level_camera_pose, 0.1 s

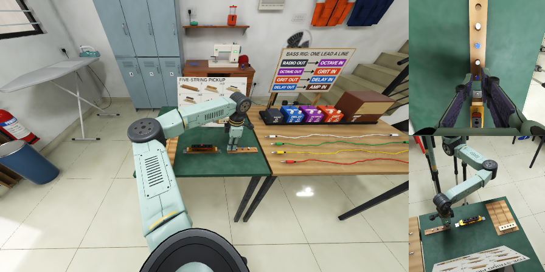R 139 511 489, 0 100 0, 2 0 -100, 18. Base. Camera 548, 0 67 74, 100 0 0
R535628372500600500502500400018 B500500500

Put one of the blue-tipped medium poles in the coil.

R535629372500600500502500400018
